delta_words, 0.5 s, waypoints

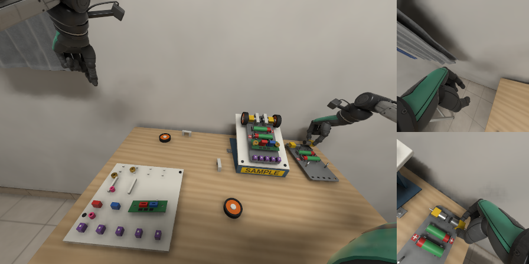R 519 357 478, -12 97 -20, -1 20 98, 9, tips 15 29 124, 15 61 125, 7 45 63, -10 42 56, -22 42 51. L -321 142 450, 0 100 0, 74 0 -67, 12, tips 15 -28 124, 15 -66 125, 6 -44 74, -10 -40 66, -21 -39 59. Base. Head -20 26. Camera 1265, 4 58 81, 100 -6 0

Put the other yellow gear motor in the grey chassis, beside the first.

R left 1 down 6 away 2 cw 2 tipleft 1 close 9t502517495i502484494m500500500r500500500l501499500 L right 0 open 1t500500500i501500500m500500500r500500500l501500500 B500500500
